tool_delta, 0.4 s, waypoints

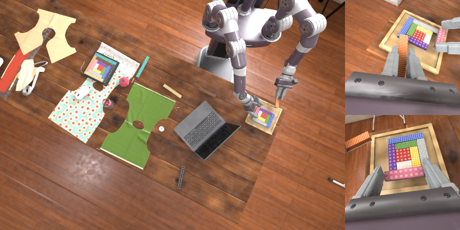R 559 1315 227, 72 61 -35, -44 0 -90, 82. L 688 1290 307, -13 54 -83, -99 0 15, 20. Base. Camera 2226, -1 99 15, 100 1 0

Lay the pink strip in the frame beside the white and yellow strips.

R488500517500500500490 L500500500500500500480
